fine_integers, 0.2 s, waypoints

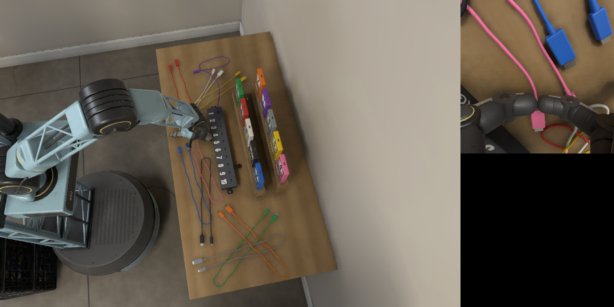R 618 251 4, -2 15 -99, -93 36 8, 0, tips 0 -12 157, 30 112 167, 0 10 158, -30 108 170. Base. Camera 737 -374 1420, 2 35 -94, 100 -6 0
61841,25050,439,-17231,25393,2115,0,0,-1234,15671,3034,11242,16719,0,1000,15790,-3034,10846,16979,0,0,0

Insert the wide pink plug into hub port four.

61903,25000,470,-17128,25393,2021,0,0,-877,15479,3034,10913,16954,0,449,15587,-3034,10573,17161,-80,0,-4
